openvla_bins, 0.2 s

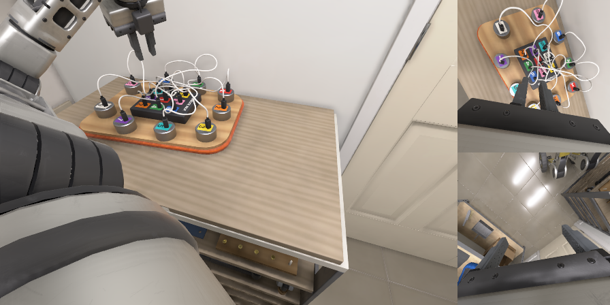R 479 213 -31, 0 73 69, -66 -52 55, 110. L -202 -244 507, -14 41 90, 78 -52 35, 23. Base. Head 49 43. Camera 424, 0 -73 -69

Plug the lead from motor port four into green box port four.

128 128 128 128 128 128 255 129 122 120 127 126 119 53 128 128 128 128 128
